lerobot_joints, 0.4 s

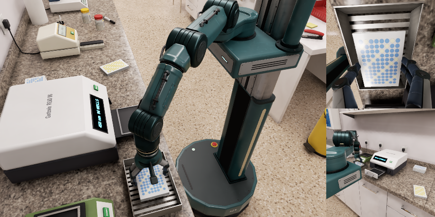R joints -31 -12 83 45 0 52 43, 499 376 52, 0 0 -100, 100 0 0, 81, tips 0 -48 123, 10 47 123, -10 47 123. Torso joints 879. Camera 570 780 702, -20 -71 -67, -96 27 0
{"j1.pos": -31.1, "j2.pos": -12.2, "j3.pos": 83.0, "j4.pos": 44.7, "j5.pos": 0.2, "j6.pos": 52.4, "j7.pos": 42.9, "grip.pos": 76, "thumb_x.pos": 0.0, "thumb_y.pos": -48.1, "thumb_z.pos": 122.5, "index_x.pos": 9.7, "index_y.pos": 46.9, "index_z.pos": 123.3, "middle_x.pos": -9.7, "middle_y.pos": 46.8, "middle_z.pos": 123.3, "t1.pos": 879.4}

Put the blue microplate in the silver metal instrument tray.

{"j1.pos": -33.8, "j2.pos": -8.5, "j3.pos": 91.6, "j4.pos": 34.6, "j5.pos": 0.2, "j6.pos": 53.7, "j7.pos": 42.0, "grip.pos": 62, "thumb_x.pos": 0.0, "thumb_y.pos": -29.3, "thumb_z.pos": 122.7, "index_x.pos": 9.7, "index_y.pos": 33.7, "index_z.pos": 123.6, "middle_x.pos": -9.7, "middle_y.pos": 33.6, "middle_z.pos": 123.6, "t1.pos": 879.5}
